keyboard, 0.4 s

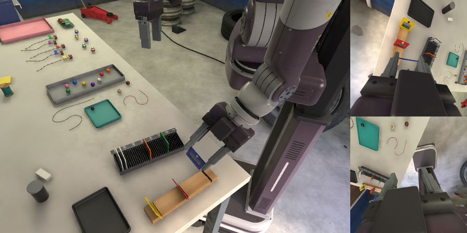R -69 357 730, 2 99 -13, 38 11 92, 66. L 62 435 334, -57 81 -15, -65 -33 69, 50. Camera 559, 1 69 73, 100 -2 0

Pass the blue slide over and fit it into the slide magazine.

R> d8 r18 s56 k10 e3 l2 L> a19 r20 w17 i19 q2 j19 x6
